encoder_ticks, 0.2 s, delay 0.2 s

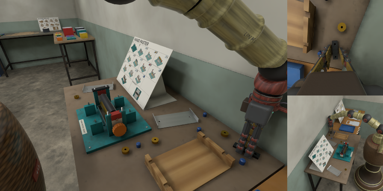R joints 11 68 15 41 0 56 -123, 827 -148 21, 0 0 -100, 92 39 0, 29. Torso joints 269. Base. Camera 388 -384 433, 30 82 -49, 93 -36 -3
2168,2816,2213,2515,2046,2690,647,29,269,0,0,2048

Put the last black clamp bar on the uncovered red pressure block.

2168,2816,2214,2515,2046,2688,648,9,269,0,0,2048
